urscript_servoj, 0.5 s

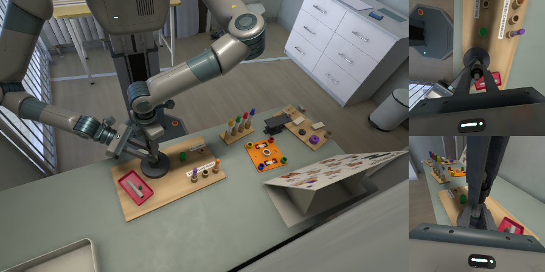R joints 13 43 -50 112 -129 21 -15, 522 -68 94, 50 76 -41, 84 -55 0, 25. L joints 87 4 -111 96 -96 69 -159, 520 -71 145, 1 1 -100, 95 30 1, 32. Torso joints 811. Base. Camera 992 -122 847, -53 29 -80, 39 92 8
servoj([0.2273, 0.7463, -0.8739, 1.9601, -2.2594, 0.3650, -0.2636]) # right
rq_move(205) # right
servoj([1.5138, 0.0772, -1.9455, 1.6703, -1.6806, 1.2057, -2.7780]) # left
rq_move(192) # left
set_torso([0.811])
set_base([0.000, 0.000, 0.0000])

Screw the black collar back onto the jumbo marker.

servoj([0.2273, 0.7447, -0.8722, 1.9598, -2.2621, 0.3678, -0.2627]) # right
rq_move(255) # right
servoj([1.5079, 0.0782, -1.9408, 1.6678, -1.6824, 1.2126, -2.6521]) # left
rq_move(170) # left
set_base([0.000, 0.000, -0.0001])
